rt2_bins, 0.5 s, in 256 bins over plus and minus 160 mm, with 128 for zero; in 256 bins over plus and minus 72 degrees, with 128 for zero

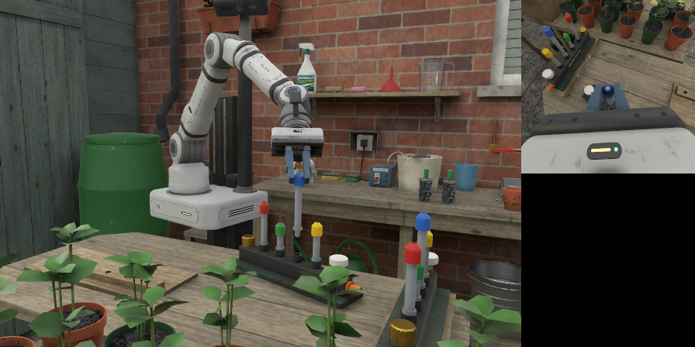R 346 678 238, 57 47 -67, 64 -77 1, 20. Camera 1053 1165 373, -76 -63 -15, -64 77 1

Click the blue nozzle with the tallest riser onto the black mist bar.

0 127 129 115 128 128 128 255
